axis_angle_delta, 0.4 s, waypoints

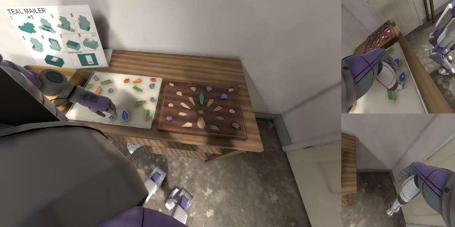R 401 -359 342, 1 0 -100, 99 -17 1, 96, tips 15 -12 123, 21 106 124, 4 106 125, -13 107 122. L 157 420 39, 0 0 -100, -57 82 0, 27, tips 16 -17 125, 15 -75 126, 6 -43 74, -10 -40 66. Base. Head 37 62. Camera 137 39 517, 38 29 -88, 61 -79 0

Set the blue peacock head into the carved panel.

right rotation: 0.25 0.08 0.97 0.7
left position: -0.1 -0.1 -1.1; rotation: 0.02 0.05 1.00 0.8; gripper: 1.3; thumb: -0.1 -0.9 0.0; index: -0.1 1.1 0.0; middle: 0.0 0.0 0.0; ring: 0.0 0.0 -0.1
base: 0.0 0.0 0.0
head: -0.1 -0.1
